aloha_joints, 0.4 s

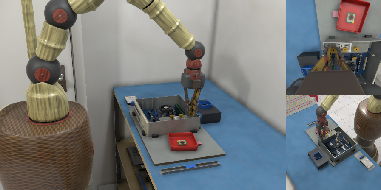R joints 0 21 31 83 0 45 87, 644 -2 102, 0 0 -100, -100 -5 0, 15. Torso joints 250. Camera 184 -1145 686, 19 90 -39, 98 -20 1
[0.005, 0.372, 0.536, 1.443, 0.002, 0.782, 1.518, 0.11, 0.250]

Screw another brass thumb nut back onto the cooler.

[-0.054, 0.288, 0.499, 1.472, 0.000, 0.872, 1.505, 0.08, 0.250]
